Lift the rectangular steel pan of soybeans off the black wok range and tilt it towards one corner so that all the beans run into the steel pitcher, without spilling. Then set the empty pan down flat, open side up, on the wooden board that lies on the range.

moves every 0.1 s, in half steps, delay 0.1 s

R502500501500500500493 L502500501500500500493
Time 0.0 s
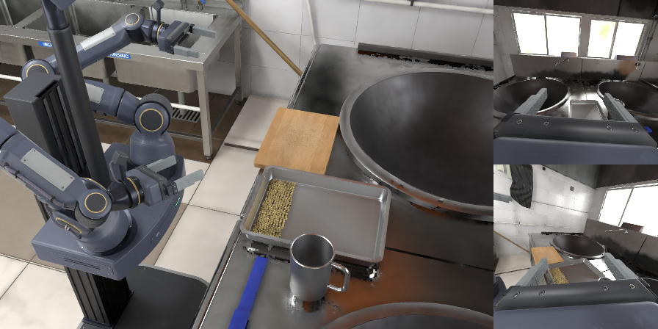C541 R458681469578507562562473426110e351636458 L465662580593507463463503407110e343679569

R507508504500502504500 L514508499500500504500
R514520508498504512486 L537522495501500510486
R524532511496508520500 L563536494502500517500
R531542515494512527488 L581548494502500522493
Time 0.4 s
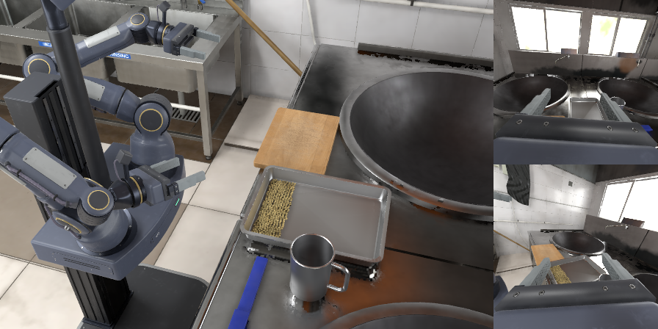C541 R459684470579512560561476425096e351636458 L470665580592512463463502407096e345675571

R533548518497512530500 L591556493503500524500
R533550518497512530493 L590556490503500524492
R534550517498514529500 L591556489503500524500
R534550517500514530493 L593558490503500524493
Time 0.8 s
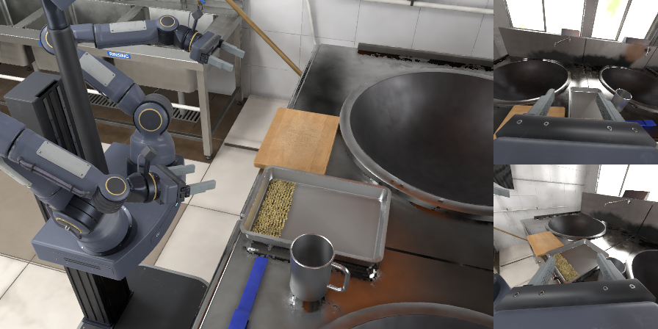C541 R467695474579532552558487420081e355634455 L489677578588529463463496407081e359656582

R532550516500514530500 L590558490503500524500
R532550517501514528493 L590560490501500523493e624436544
R532550517502516526500 L589560488501502523500e631446536
R532550517502516526493 L586560488501502523493e633456519
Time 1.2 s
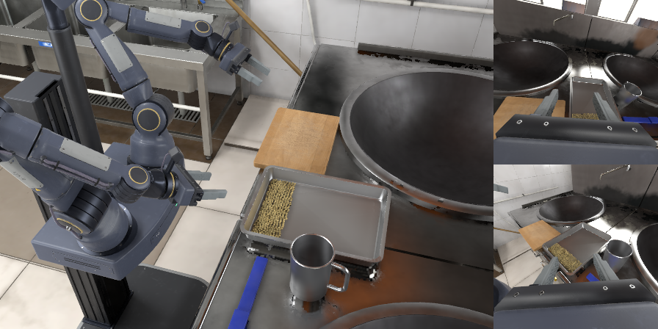C541 R474706478576548545551499414067e365632448 L509690576581545463463491408067e384640592

R530552516502516526500 L587562487501502523500
R530552516503516524493 L584560485502500522493
R526546515502516522500 L574556486500500521500
R521542512501514519500e569506470 L560548487500502516500
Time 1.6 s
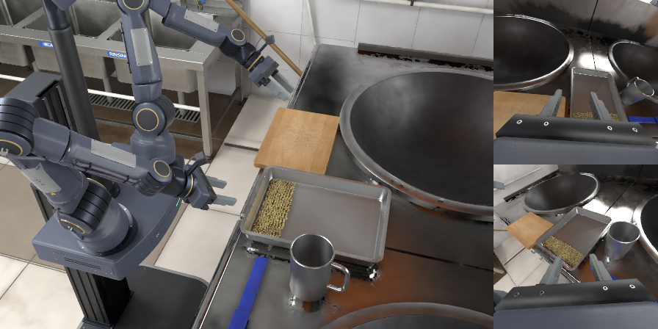C541 R481717481570561536539509409053e381631440 L528703572571559462464485408053e413632594

R518536510503514515500e564512467 L551544490499502513500
R519536511503516515492 L553546486498502515493
R525544514502518517500 L563558482498502520500
R526554515504520518495 L568568480500502521494
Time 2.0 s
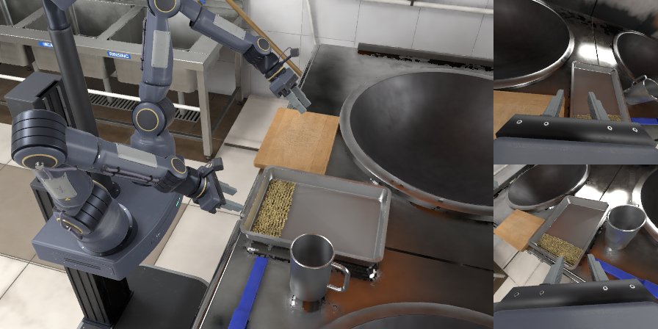C541 R486726484566569529527515405045e396633434 L541714569563567460464479409046e436631590

R527558513504524518500 L568574476500502521500
R525558512501526519500 L563576473497504521500
R524558511499526518500 L555576471496504520500
R523560508500528516500 L551582469496502520500
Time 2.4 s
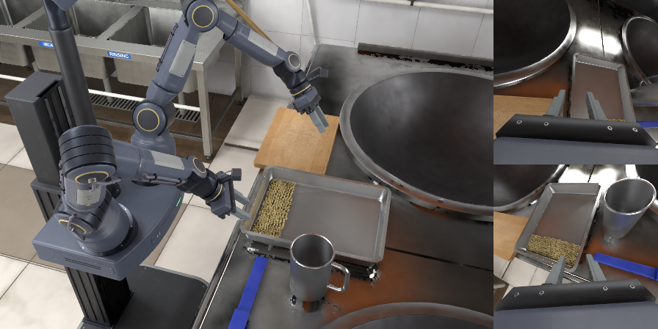C541 R492739487559578519506519402040e417639430 L555731564549576458466472410040e461638583

R522560505498530515500 L544584465496502520500
R520562504495530513500 L536586460496502520500
R517562502493530512500 L528586458495502518500
R513552501494526511500 L518574464495500513500
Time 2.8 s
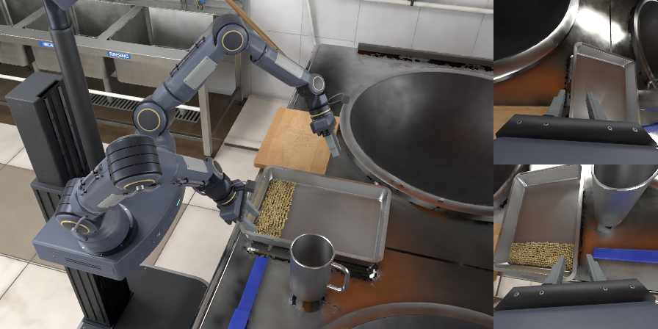C541 R498753488553585505482517403040e436648434 L565750556536581454469464412040e481652576

R507538499495520509500 L508556473495500509500
R504524497495512504500 L502534480497500505500
L499512490499500502500
hold
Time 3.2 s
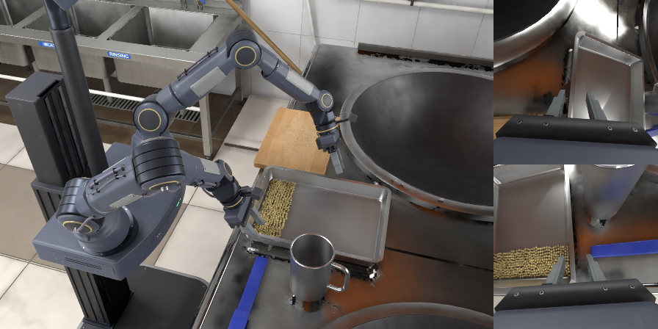C541 R500760488548587495469512406040e447654440 L567762551530582452472459413040e490662574

L498496499500500500500
hold
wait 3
R496498500 L496496498
L496494498
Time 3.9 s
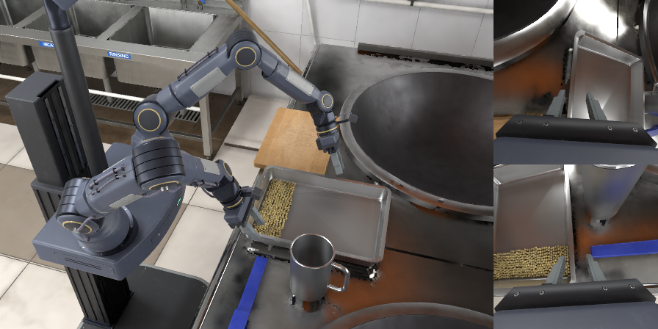C541 R500760488549587495470512405040e447654440 L567762551530582452472459413040e490662573

hold
R498498499
hold
R500500500 L500502500
R511512506500502500500 L510512503
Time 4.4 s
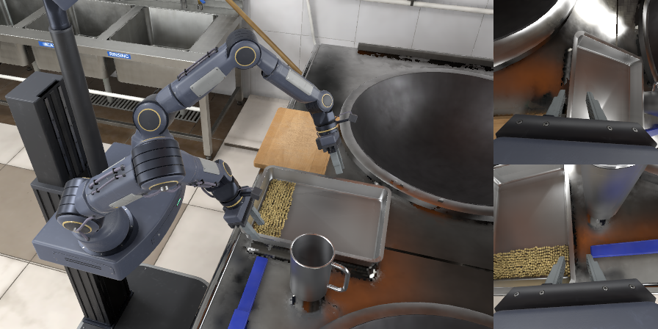C541 R499760488549587495470512405040e447654440 L567761550530582452472459413040e490662573

R523526513 L523524504500502500500
R522534510 L520532497
R514538503 L508534486
R509542500e530540499 L501538478
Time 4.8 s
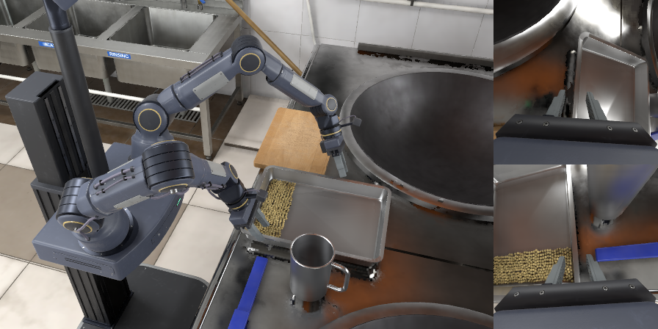C541 R504765490548587495469512406040e452659442 L571766551529582451471459413040e493667573

R509548500501500498488e532544500 L502542476501500498488
R509542500 L503538479
R507530499500500500500 L502526485
R503516499 L498514492
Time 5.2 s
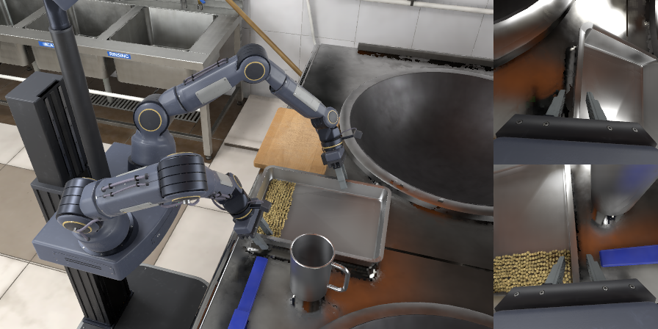C541 R506775490549587495469512406040e458666443 L572775546530582451471459413036e497673571

hold
hold
R498498499500500500472 L497498501500498500472
R498498499 L498498499
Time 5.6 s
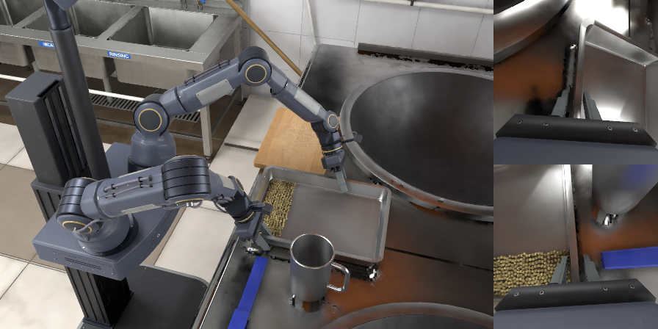C541 R507777490549587495469512406028e459668443 L572777545530582451471459413028e497674571

hold
hold
hold
hold
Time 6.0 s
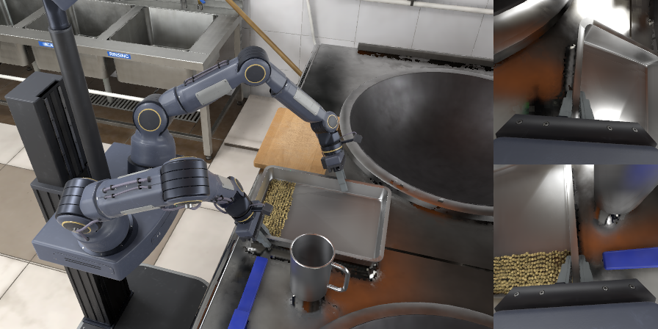C541 R507777491549587498470515406012e459668442 L572777545531583453471461412011e497674570

hold
R495486493492502502500 L497490501492500502500
R496468491489502503500 L497478501490500501500
R498450487487500502500 L498462499487498502500
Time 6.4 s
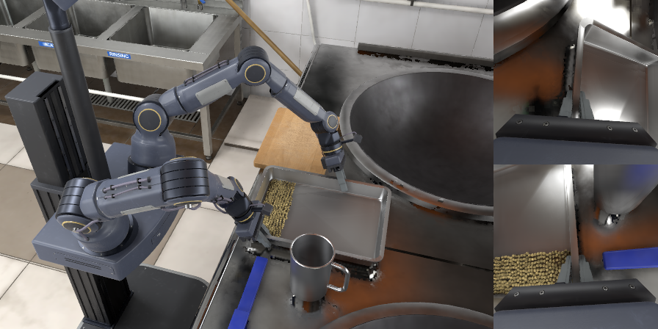C541 R507776491549587497470514406012e458668442 L572777545530583453471461413011e497674570

R502436483486498501500 L499448497487496502500
R506420476481496501500 L498442495483494502500
R512410470478494502500 L498440492479492505500
R514402467476492503500 L497440489477490505500
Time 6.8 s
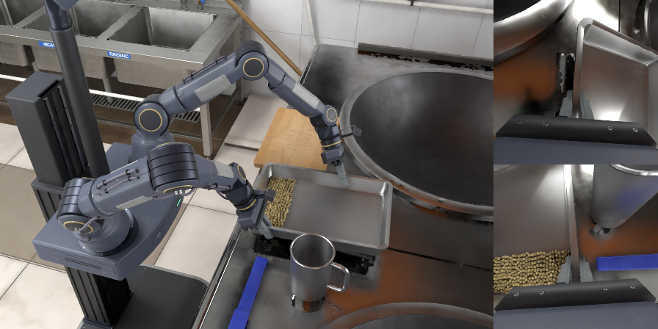C541 R508763488548587491472505404012e452658443 L572769544531578446474453416011e495670573

R517398466472492501500 L498440487475490504500
R518398467470490500500 L499442486473490503500
R523394467469490499500e471474502 L497442485471488502500
R522394469469490499500 L496446482471488502500
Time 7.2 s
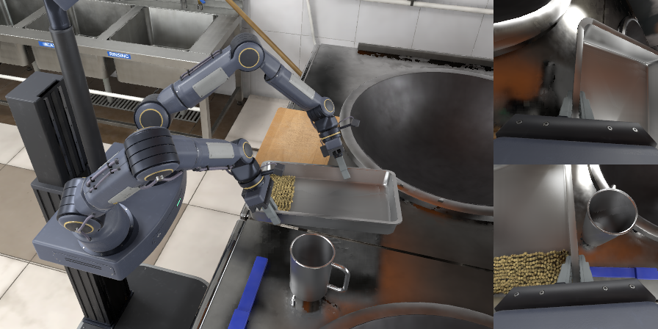C541 R513741482547586480480488403012e442649443 L571759541535569436481438424011e492666578

R522392469467488498500 L497446480469488503500
R524392470468488496500 L498444478470488501500
R526390469466486495500 L498442474468486500500
R526392466467486493500 L500440468469486499500
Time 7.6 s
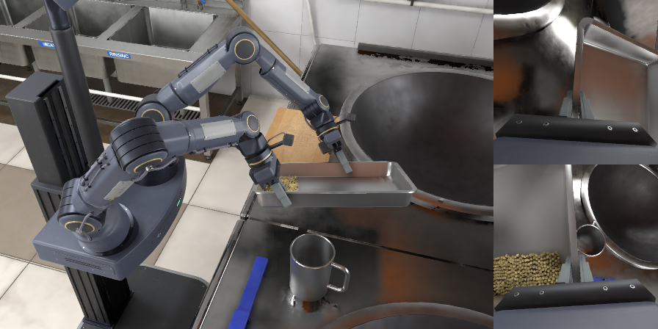C541 R519716476550580466492465407012e436643444 L571748535543552426489422438011e488663585

R527394460468486492500 L502440460470486497500
R526400448470486488500 L506438448472486496500
R526408437475486488500 L509436439476488494500
R526416423477488487500 L514438425479490493500
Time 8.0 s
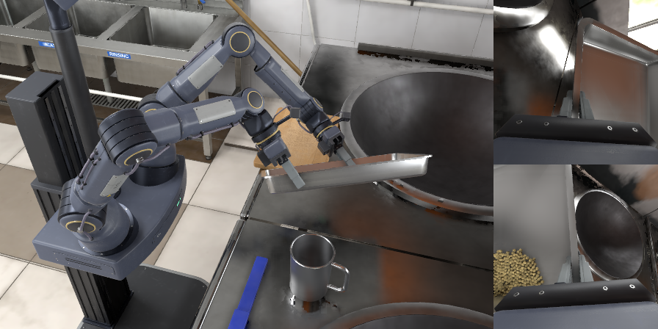C541 R525698469556571458499449414012e432641444 L572738527553537423492412452011e486661587

R528424413479490484500 L520438415480492491500
R524438406484492484500 L524444411483494489500
R522450402486494483500 L527448410488496489500
R518460400490496481500 L530450409490498485500
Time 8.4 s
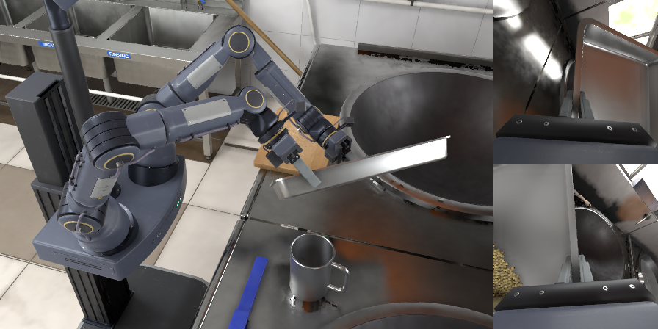C541 R531683452566561456502440420012e425639439 L576727509561524425489408462011e488662583

R518464398489496478500 L531450407491498484500
R512472399489498478500 L528452408492498482500e523522437
R509476397490498476500 L529452406491498479500e523526430
R507484401492498477500 L526456412493498480500e521530434
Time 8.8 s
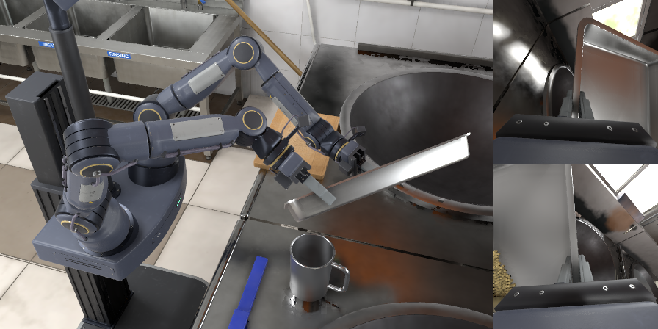C541 R536678432575550456498436423012e417638433 L583718489566513426479409465011e492665571

R507490405492498477500 L525460418493498480500e519534437
R503496420494500478500 L519466433495500481500e515532444
R499498431494500483500 L512472445495500484500
R498498446494502485500 L507476458495500488500
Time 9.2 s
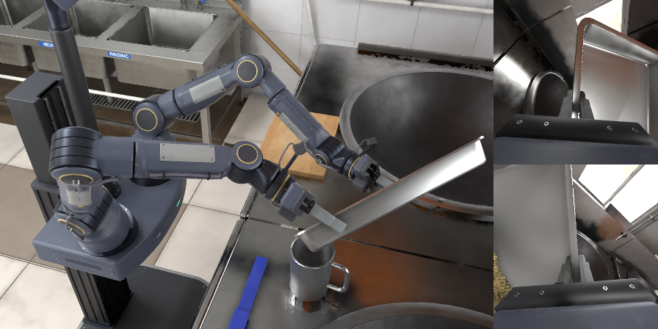C541 R538677413583537458491436424012e412639429 L589712470570502428467412466011e496671556

R496498461494502490500 L504482472496500491500
R498494478 L501484489
hold
R497492496496504498500 L499486506496502498500
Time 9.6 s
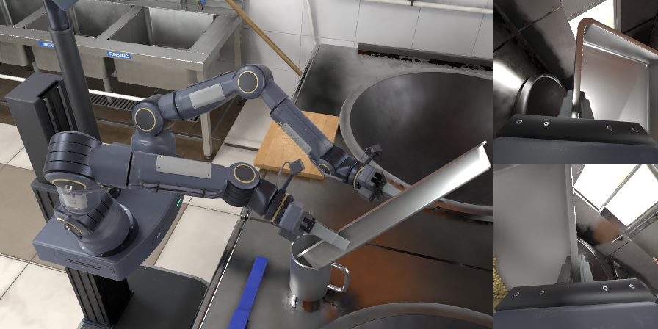C541 R538678405586532459488436424012e411640427 L591710463570497429462414466011e496674550

hold
hold
hold
hold
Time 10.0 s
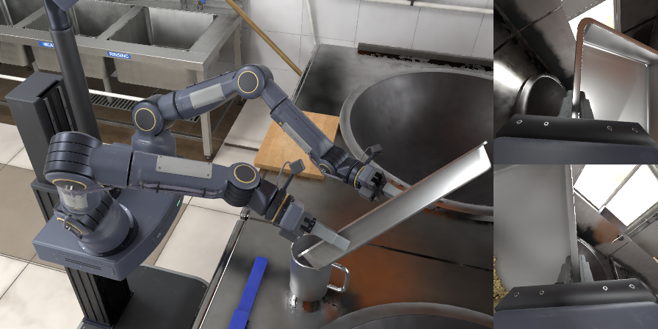C541 R538678405586532459488436424012e411640427 L591710463570497429462414466011e496674550

L497488505
hold
hold
hold
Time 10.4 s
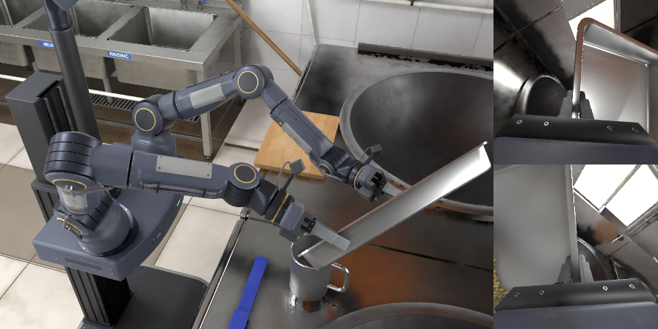C541 R538678405586532459488436424012e411640427 L591710463570497429462414466011e496674550

hold
hold
hold
hold
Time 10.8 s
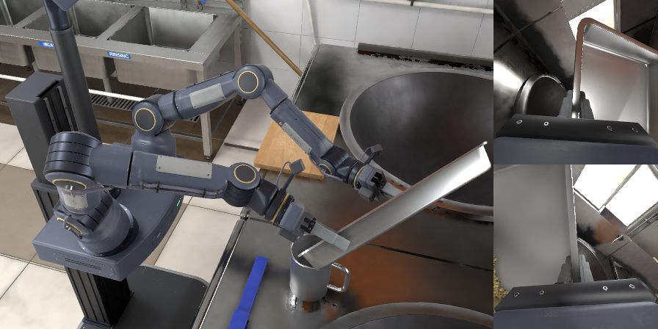C541 R538678405586532459488436424012e411640427 L591710463570497429462414466011e496674550

R489490499494504494500 L492484510494502494500
R484490505492502489500 L490480515491500491500
R480490507491502488500 L487480516491500488500
R482490508491502488500 L487482516491500488500
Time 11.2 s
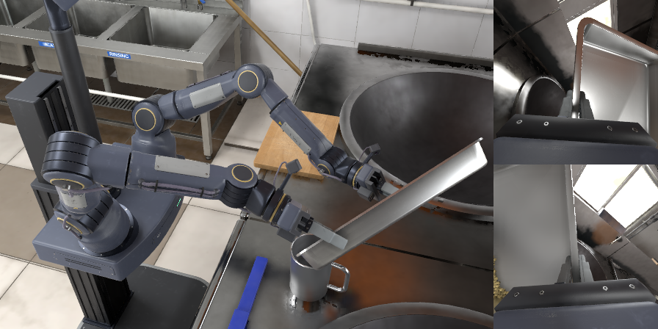C541 R537678406587528459486435425012e410639427 L590709464571494430460414467011e496674550

R483492506492502489500 L486480517492500489500
R481492505492502489500 L486478517492500489500
R481492505493500487500 L486478517491500488500
R482492504492500489500 L484480516492500489500
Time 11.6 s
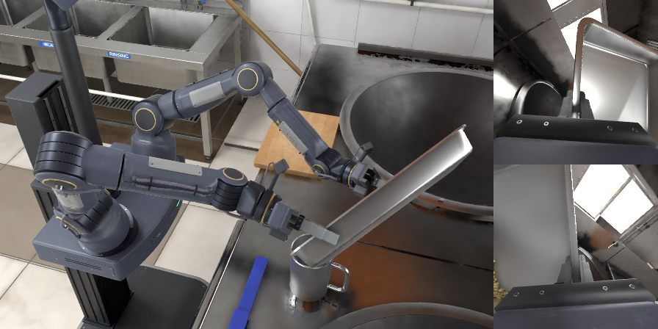C541 R534678409590520460483433427012e407639426 L588707467571486431455416470011e496673552

R482492504492502489500 L485480515492500489500
R484490505492502489500 L488480514492500489500
R485490503492502489500 L488482514491500491500
R486490504493502492500 L489482512493500492500
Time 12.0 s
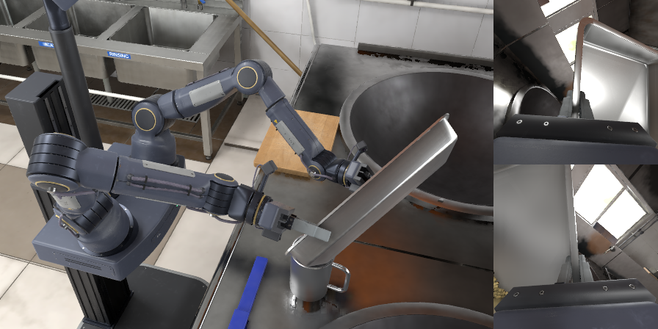C541 R530678411592513462480432429012e405639425 L585705469572479434450418471011e496672553

R486490504493502492500 L491482513493500492500
R486490504494502490500 L491482513493500492500
R487490502493502492500 L491484511493502492500
R487488502493504492500 L491484511493502492500
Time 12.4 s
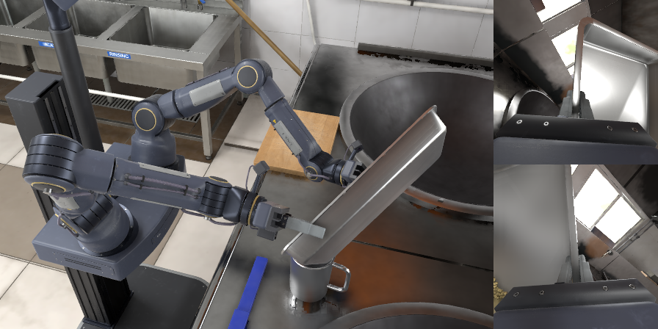C541 R528677412593508463478432431012e403639424 L583704471572474435446420472011e496672553

R489490503493504492500 L491484511493502492500
R487490502493502492500 L490484510493502492500
R487490502493502492500 L490484510493502492500
R486490504494504490500 L489484512493502492500
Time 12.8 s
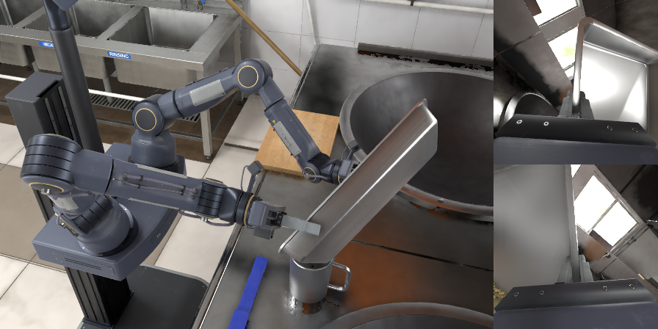C541 R526677414593503464476431432012e402639424 L582703472571470437443422474011e496672554

R485492506494504490500 L489486512493502492500
R485492506493502492500 L489486512491502491500
R486492504493502492500 L489488512491502491500
R485492506494502490500 L489486512491502491500
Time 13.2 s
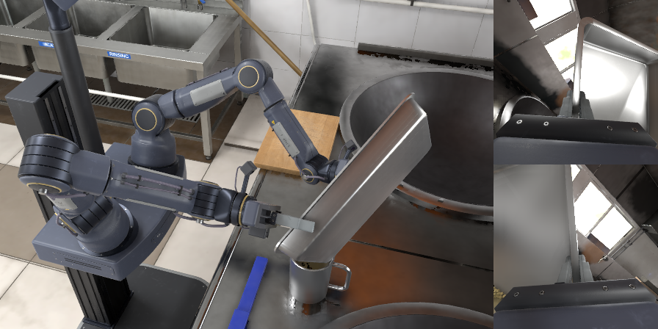C541 R524677416593498464473430434012e401639424 L580702473570465438440423476011e497673555

R485492506494504490500 L489486512493502492500
R487492507493504492500 L490488515491502491500
R487492507493504492500 L488490514491502491500
R485492506493504492500 L489490512491502491500
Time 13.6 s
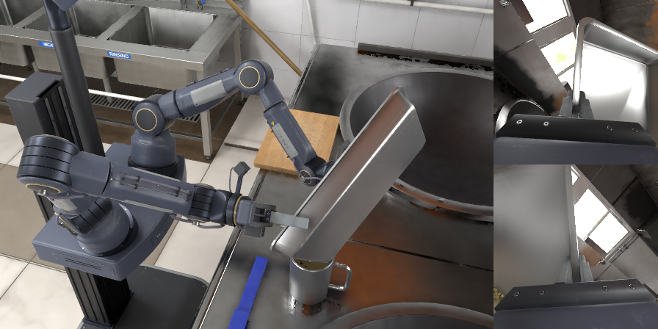C541 R521676418593492465470429436012e401639424 L578701475569459440437426478011e497674555

R484492505494504490500 L487488511491502491500
R483492506492504489500 L488488514491502491500
R484492507492504489500 L488488514491502491500e503508495
R484492507492504489500 L488490514491502491500
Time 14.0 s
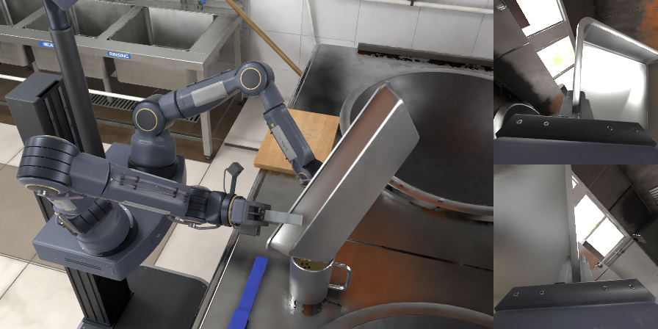C541 R518676420593487466468428439012e401639423 L576701477567454442434428481011e498675556

R484494507492504489500 L488490514491502491500
R484494509492504489500 L488492514491502491500
R483492511491504491500 L488492514490502490500
R482492513491504491500 L488494514490504490500
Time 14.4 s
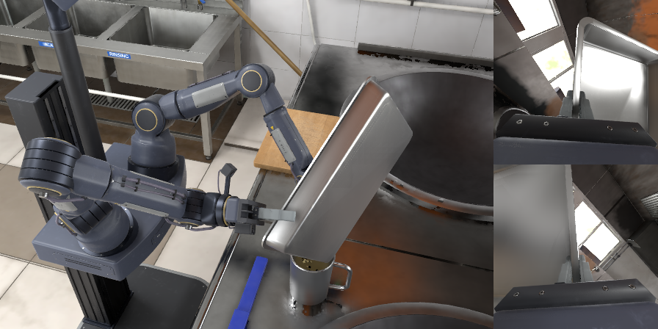C541 R515677423593480468464427442012e402640423 L574700479565448445430430483011e498677555

R482494513492504489500 L487492516490502490500
R482494513492504489500 L489492517490502490500
R481494514491504488500 L487494516490504490500
R480496516491504488500 L486496517490504490500
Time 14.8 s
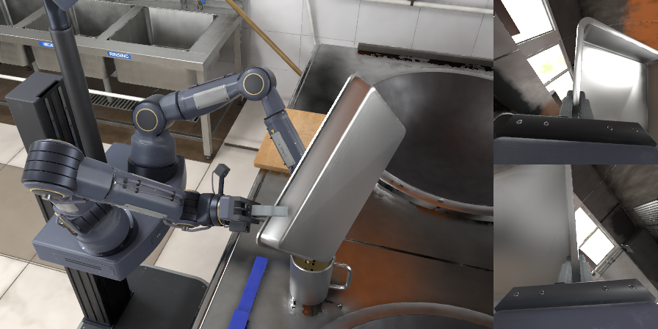C541 R512677427591474469460426446012e403640422 L572701481562441448427433487011e500680555

R480496516491504488500 L486496517490502490500
R480496516491504488500 L485494519488502489500
R479496518491504488500 L485496519488502489500
R477498517491504488500 L485498519488504489500
